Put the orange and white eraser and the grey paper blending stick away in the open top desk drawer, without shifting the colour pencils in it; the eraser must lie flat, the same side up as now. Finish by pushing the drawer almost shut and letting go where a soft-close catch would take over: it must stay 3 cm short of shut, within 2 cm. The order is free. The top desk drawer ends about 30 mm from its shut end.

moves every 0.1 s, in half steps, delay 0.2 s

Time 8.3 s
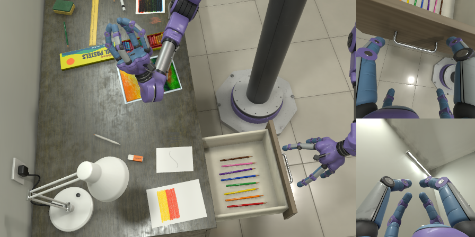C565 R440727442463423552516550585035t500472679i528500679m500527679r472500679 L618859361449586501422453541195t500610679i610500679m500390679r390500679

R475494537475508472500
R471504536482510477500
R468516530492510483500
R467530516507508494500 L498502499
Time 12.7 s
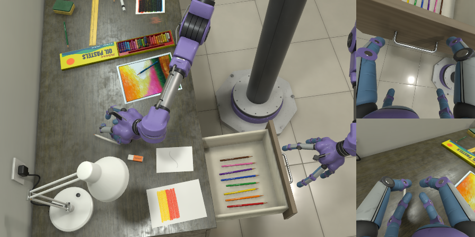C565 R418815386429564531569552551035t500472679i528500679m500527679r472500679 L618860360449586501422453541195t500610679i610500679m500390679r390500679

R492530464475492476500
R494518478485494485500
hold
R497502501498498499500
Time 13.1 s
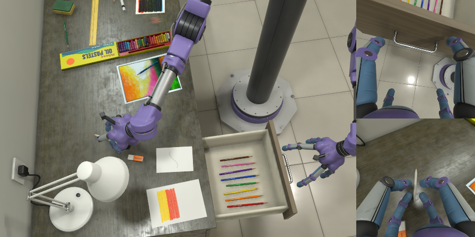C565 R417822378439577517574549546035t500472679i528500679m500527679r472500679 L618860360449586501422453541195t500610679i610500679m500390679r390500679

hold
hold
R497514501
R496530500
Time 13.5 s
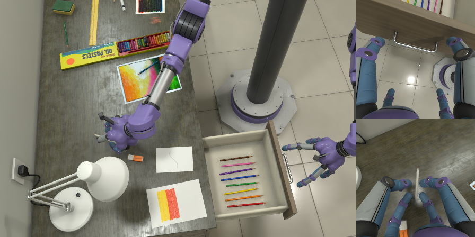C565 R417822378439578516574549546035t500472679i528500679m500527679r472500679 L618860360449586501422453541195t500610679i610500679m500390679r390500679

R498534499
R500528500
R500518500
R498512499t500506500i494500500m500494500r506500500
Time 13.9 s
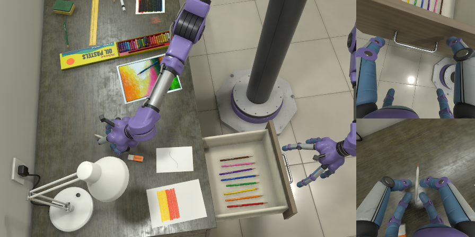C565 R416828378439578516574549546035t500472679i528500679m500527679r472500679 L618860360449586501422453541195t500610679i610500679m500390679r390500679

R498508499t500512500i488500500m500488500r512500500
R500508500t500512500i487500500m500487500r513500500
R500506500t500504500i495500499m500496499r505500499
R500504500t500504498i493500497m500493497r507500497
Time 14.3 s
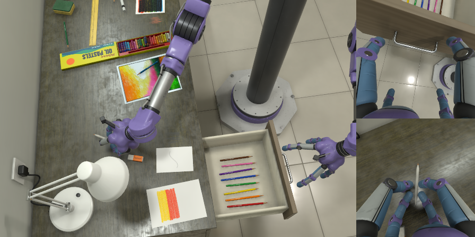C565 R416830378439578516574549546016t500482679i519500680m500518680r481500680 L618860360449586501422453541195t500610679i610500679m500390679r390500679

Rt500504498i494500497m499494497r506501497
Ri495500498
R500494500
R500484500t500501500
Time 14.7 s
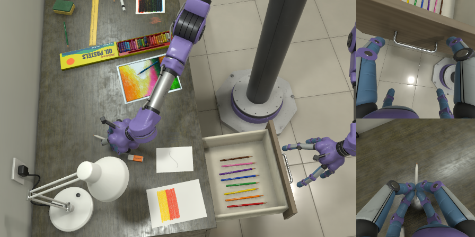C565 R416831378439578515574549546008t500486677i513500677m501514678r486499678 L618860360449586501422453541195t500610679i610500679m500390679r390500679

R500470500
R500462500
R499474502
R500490500
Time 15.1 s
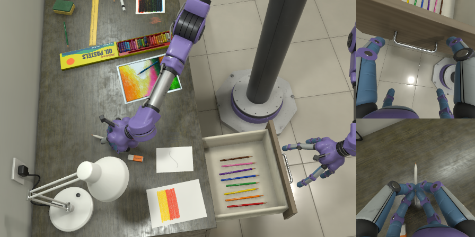C565 R416825378439578515574549546007t500487678i513500677m501514678r486499678 L618860360449586501422453541195t500610679i610500679m500390679r390500679

R502502501500502500500
hold
R500500500
hold
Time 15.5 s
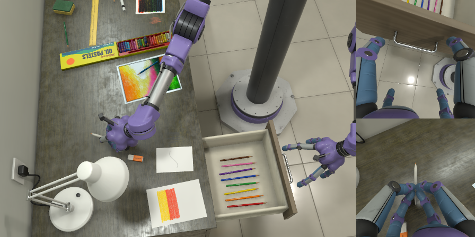C565 R416824378439578516574549546007t500487678i513500677m501514678r486499678 L618860360449586501422453541195t500610679i610500679m500390679r390500679

hold
hold
hold
hold
hold
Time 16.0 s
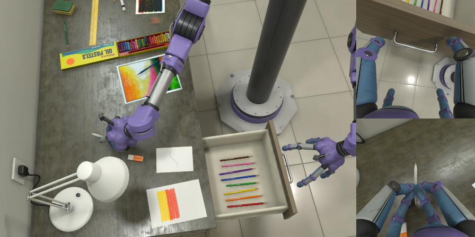C565 R416824378439578516574549546007t500487678i513500677m501514678r486499678 L618860360449586501422453541195t500610679i610500679m500390679r390500679

hold
hold
hold
hold
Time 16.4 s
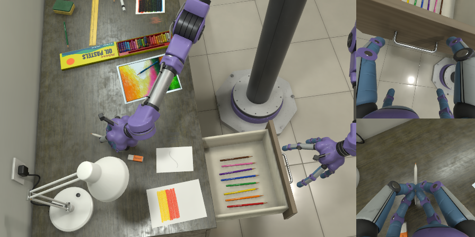C565 R416824378439578516574549546007t500487678i513500677m501514678r486499678 L618860360449586501422453541195t500610679i610500679m500390679r390500679

hold
hold
hold
hold
hold
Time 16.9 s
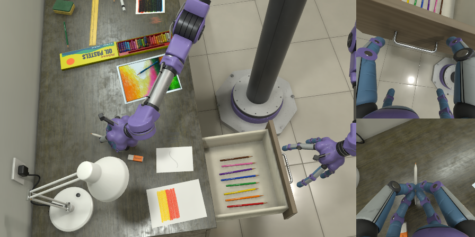C565 R416824378439578516574549546007t500487678i513500677m501514678r486499678 L618860360449586501422453541195t500610679i610500679m500390679r390500679

hold
hold
hold
hold
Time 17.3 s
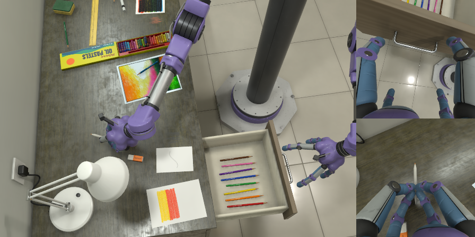C565 R416824378439578516574549546007t500487678i513500677m501514678r486499678 L618860360449586501422453541195t500610679i610500679m500390679r390500679

hold
hold
hold
hold
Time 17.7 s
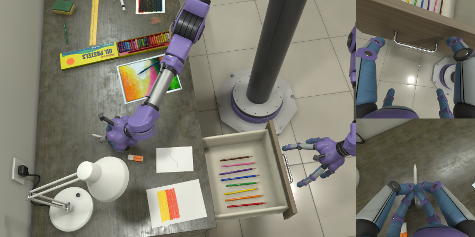C565 R416824378439578516574549546007t500487678i513500677m501513678r486499678 L618860360449586501422453541195t500610679i610500679m500390679r390500679

hold
R524492491499498497500
R551484483497494492500
R575478474495492487500
R584474471494490484500
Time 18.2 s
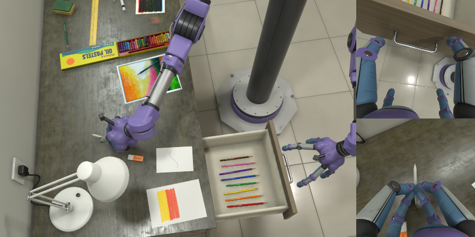C565 R420823377440579514574548546007t500487678i513500677m501514678r486499678 L618860360449586501422453541195t500610679i610500679m500390679r390500679

R595472467494488484500
R599472467495488482500
R598472466495486482500
R596474465493484482500
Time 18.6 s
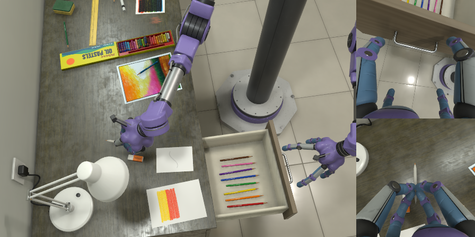C565 R439818370448585506575543550007t500487678i513500677m501514678r486499678 L618860360449586501422453541195t500610679i610500679m500390679r390500679

R599476467492482483500
R599476467492482483500
R600478465492482483500
R598480466492480483500
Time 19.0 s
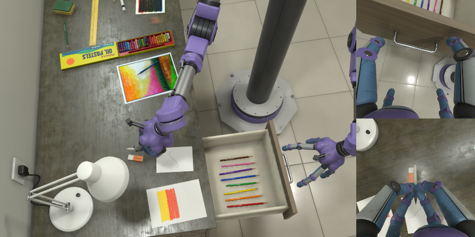C565 R460812362459591495573537557007t500487678i513500677m501514678r486499678 L618860360449586501422453541195t500610679i610500679m500390679r390500679

R598482466490478483500
R598484464489478484500
R600488465489478486500
R600492465489478486500
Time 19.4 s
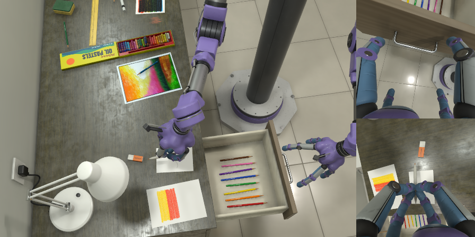C565 R479809355470594484569533565007t500487678i513500677m501514678r486499678 L618860360449586501422453541195t500610679i610500679m500390679r390500679

R600498465489478486500
R598502464489478486500
R598510464488478488500
R598518464488478488500
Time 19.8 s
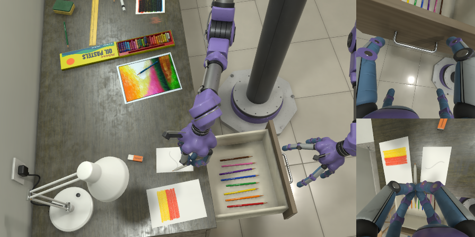C565 R501807347482595473561532573007t500487678i513500677m501514678r486499678 L618860360449586501422453541195t500610679i610500679m500390679r390500679

R597528463489478491500
R592536464488478493500
R586550468490478493500
R578564471491478496500
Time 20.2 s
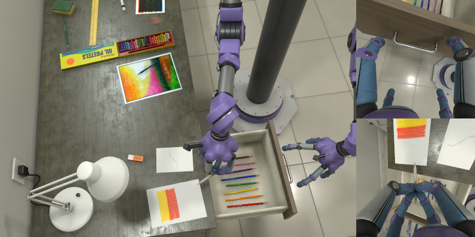C565 R525811337496593462549534580007t500487678i513500677m501514678r486499678 L618860360449586501422453541195t500610679i610500679m500390679r390500679

R567578472493480501500
R556588476493482506500
R539596486493484512500
R524600495493486517500
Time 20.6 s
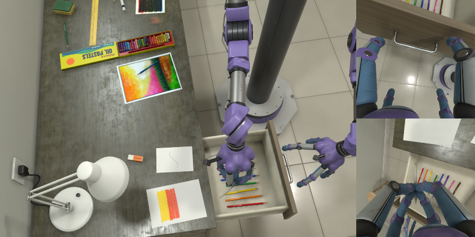C565 R541826331503591458537538585007t500487678i513500677m501514678r486499678 L618860360449586501422453541195t500610679i610500679m500390679r390500679

R506598502496488520500
R487592510496488524500
R468582519495488531500
R454574526494488534500
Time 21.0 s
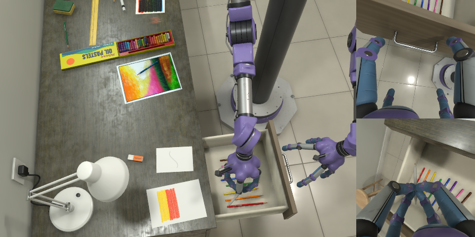C565 R545846329496589456523544587007t500487678i513500677m501514678r486499678 L618860360449586501422453541195t500610679i610500679m500390679r390500679

R442566529496492535500
R435560535497494536500
R435550535500496535500
R438544532499498532500
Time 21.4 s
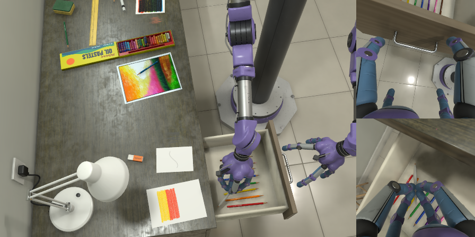C565 R535861335479585452505550587007t500487678i513500677m501514678r486499678 L618860360449586501422453541195t500610679i610500679m500390679r390500679

R448536525500500526500
R457530523500500520500
R469522515501502513500
R483518510500502509500
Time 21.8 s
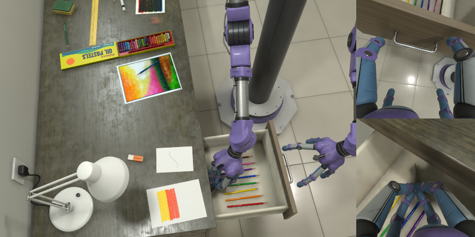C565 R523869341463579452493549587007t500487678i513500677m501514678r486499678 L618860360449586501422453541195t500610679i610500679m500390679r390500679

R492508503
hold
Rt500498500i501500500m499500499r500501499
R500498500t500494501i506500501m499505500r495501500
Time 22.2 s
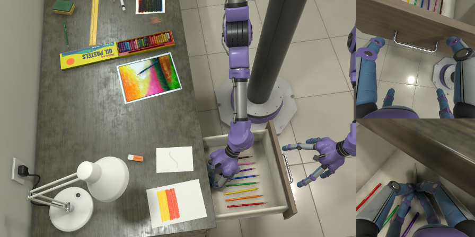C565 R519872343458577452491549587007t500487678i513500677m501514678r486499678 L618860360449586501422453541195t500610679i610500679m500390679r390500679

Rt500491501i509500502m499508501r492501501
R500498500m500508501
Ri505500501m500505501
R500498500
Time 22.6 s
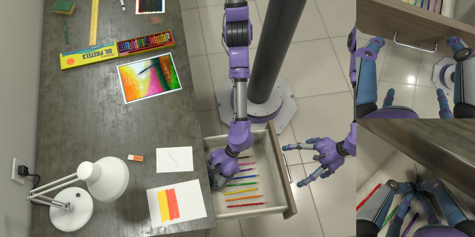C565 R519872343458577452491549587019t500480679i519500678m500519678r481500678 L618860360449586501422453541195t500610679i610500679m500390679r390500679

hold
hold
R518488499505502493500
R539474495509504484500
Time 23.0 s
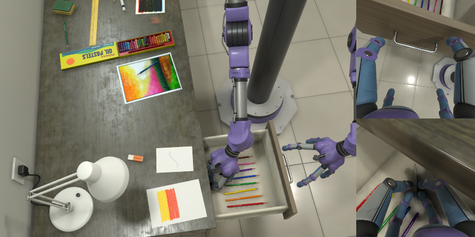C565 R519872342458577452491549587024t500478679i522500679m500522679r478500679 L618860360449586501422453541195t500610679i610500679m500390679r390500679

R558468492512508477500
R564468493516514474500
R563462490518516473500
R554456491519516476500
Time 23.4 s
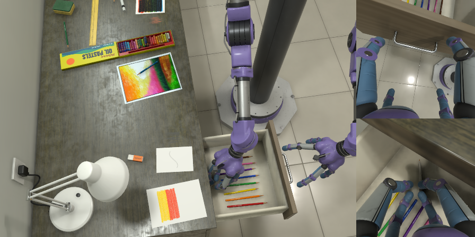C565 R529867342466585460501543590024t500478679i522500679m500522679r478500679 L618860360449586501422453541195t500610679i610500679m500390679r390500679

R536448492518516479500
R518438495513516486500t500498500i502500500m500503500r498500500
R493424495508516491500
R475414498506516496500t500496500i504500500m500504500r496500500
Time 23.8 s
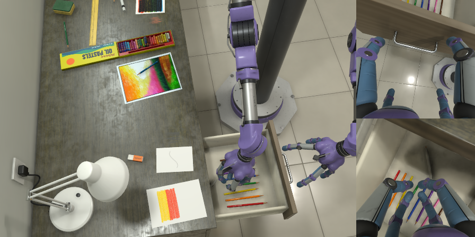C565 R539857340477594473518531593024t500478679i522500679m500522679r478500679 L618860360449586501422453541195t500610679i610500679m500390679r390500679

R456408501504518502500
R443408506502520505500t500496500i505500500m500504500r495500500
R431414509500522509500r497500500
R425422513500522511500t500496500i505500500m500504500r496500500
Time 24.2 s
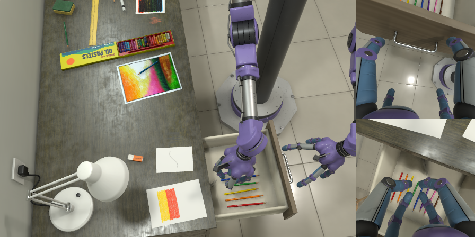C565 R533839341476595479530528591032t500474679i525500679m500526679r474500679 L618860360449586501422453541195t500610679i610500679m500390679r390500679

R419428517500522511500r497500500
R410436522499524513500t500496500i504500500m500505500r495500500
R404446526499524513500
R403456528499524513500t500496500i504500500m500505500r495500500
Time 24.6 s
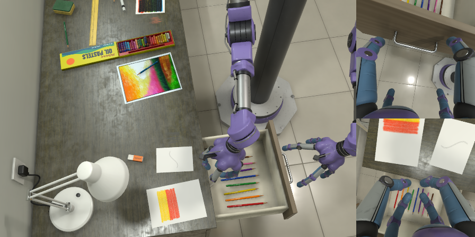C565 R517822344467593482542532585040t500470679i530500679m500530679r470500679 L618860360449586501422453541195t500610679i610500679m500390679r390500679

R397464525501524513500r497500500
R394474524502524512500t500496500i505500500m500504500r496500500
R392484523502524512500t500497500
R392496523502522510500t500497500m500503500r497500500
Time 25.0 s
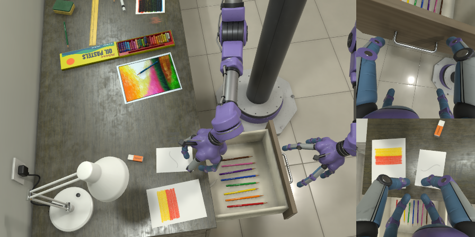C565 R496814350457589487553536577049t500466679i534500679m500534679r466500679 L618860360449586501422453541195t500610679i610500679m500390679r390500679

R393504521502520510500
R393508517500520509500
R395516516501518507500
R397518512503516508500
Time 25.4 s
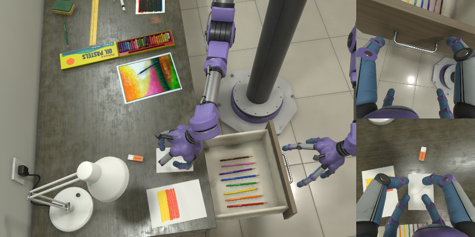C565 R472813355450586496562539568055t500462679i537500679m500537679r463500679 L618860360449586501422453541195t500610679i610500679m500390679r390500679

R406522511503514508500
R415522509501510507500
R430526506500504504500
R446524505
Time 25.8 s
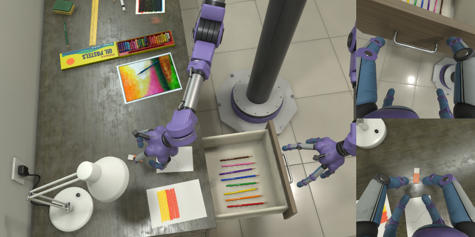C565 R451817359445583504568541561056t500462679i537500679m500538679r462500679 L618860360449586501422453541195t500610679i610500679m500390679r390500679

R473516501499498502500
R493506501
hold
hold
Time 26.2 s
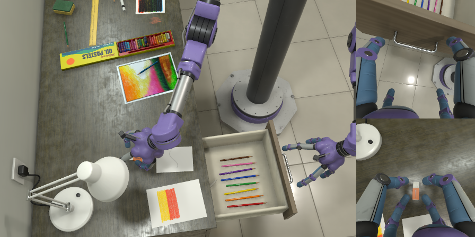C565 R441821360444582505567542561056t500462679i537500679m500538679r462500679 L618860360449586501422453541195t500610679i610500679m500390679r390500679

R499516497500502500500
R499530497
R499534497500502500500
R498528499
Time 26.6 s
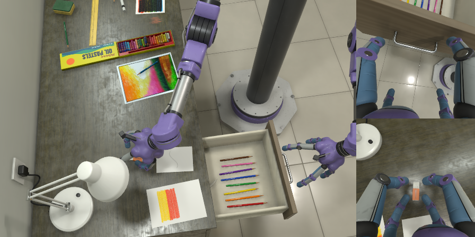C565 R441823359444582505568542560056t500462679i537500679m500538679r462500679 L618860360449586501422453541195t500610679i610500679m500390679r390500679

R500520500
R500514500t500506500i495500500m500495500r506500500
R501508498t500512500i488500500m500489500r512500500
R500508500t500512500m500489500r512500500
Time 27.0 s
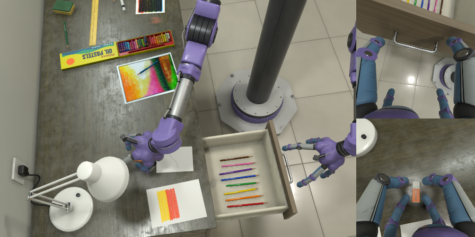C565 R441829359443582506568543560056t500462679i537500679m500538679r462500679 L618860360449586501422453541195t500610679i610500679m500390679r390500679

R500506500t500512500i488500500m499489501r513500500
R500504500t500511500i488500500m499489500r512500500
Rt500500499i498500499m499499499r503501498
Rt500498498i500500497m498499497r503502496
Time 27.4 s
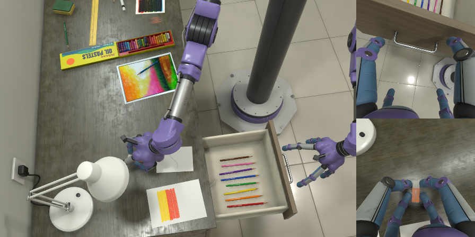C565 R441830359444582506568543560029t500477679i525500679m502526679r474499680 L618860360449586501422453541195t500610679i610500679m500390679r390500679

R500494500t500496499i502500498
R500482500r502502498
R500468500
R499464502
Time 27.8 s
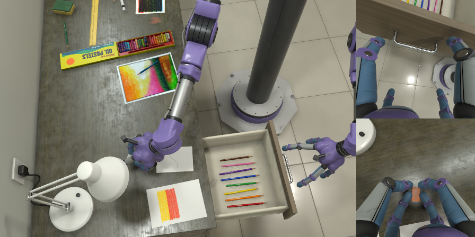C565 R441829359444582506568542560030t500477677i522500677m502526678r476498678 L618860360449586501422453541195t500610679i610500679m500390679r390500679

R500474500
hold
hold
hold
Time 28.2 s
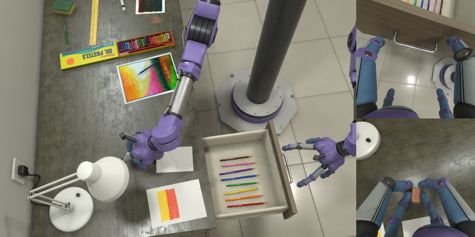C565 R441823359444582505568543560030t500477678i522500677m502526678r476498678 L618860360449586501422453541195t500610679i610500679m500390679r390500679

hold
hold
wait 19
R524492500503500499500
R554486502505498498500
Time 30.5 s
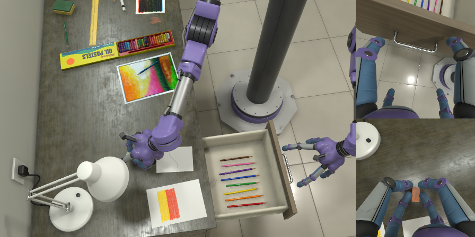C565 R441823359444582506568543560030t500477678i523500677m502526678r476498678 L618860360449586501422453541195t500610679i610500679m500390679r390500679

R581482500507496499500
R596480500510496498500
R605478500512496497500
R607478501513494495500
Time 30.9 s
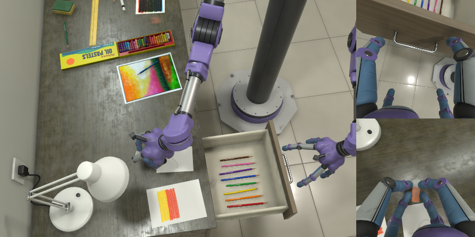C565 R457820359445583508567539563030t500477678i523500677m502526678r476498678 L618860360449586501422453541195t500610679i610500679m500390679r390500679

R608480501513494495500
R608482503513494495500
R610486502513494495500
R608490501514494493500
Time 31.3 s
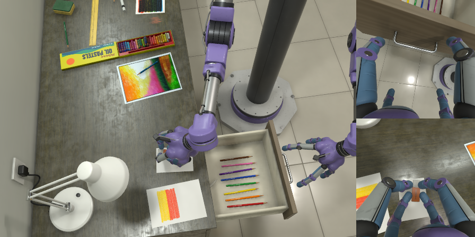C565 R480816360447584512565531569030t500477678i523500677m502526678r476498678 L618860360449586501422453541195t500610679i610500679m500390679r390500679

R609498504515494491500
R609506504515494491500
R606518507515494491500
R599528508513494490500
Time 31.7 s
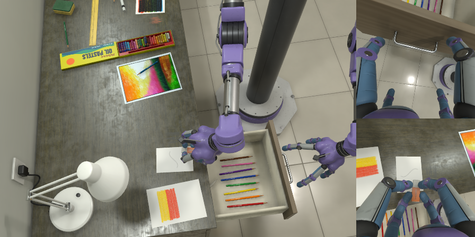C565 R503815360451586518563520575030t500477678i523500677m502526678r476498678 L618860360449586501422453541195t500610679i610500679m500390679r390500679

R583544510510494491500
R569556508507494490500
R552572510501494492500
R537586510498494495500
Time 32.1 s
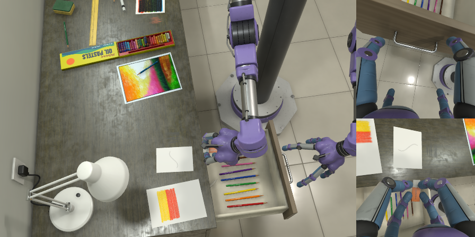C565 R520822362455587522561511579030t500477678i523500677m502526678r476498678 L618860360449586501422453541195t500610679i610500679m500390679r390500679

R523600512494494498500
R509604508489494500500
R496606509484494502500
R486602507481494505500
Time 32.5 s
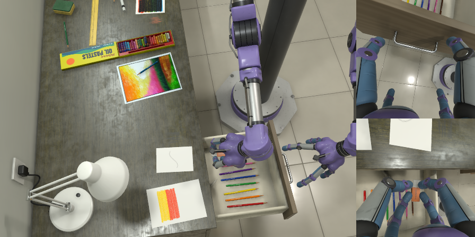C565 R527844364456588518557512581030t500477678i523500677m502526678r476498678 L618860360449586501422453541195t500610679i610500679m500390679r390500679

R479592508477496508500
R472578510476498511500
R470562509476498509500
R473550508479498508500
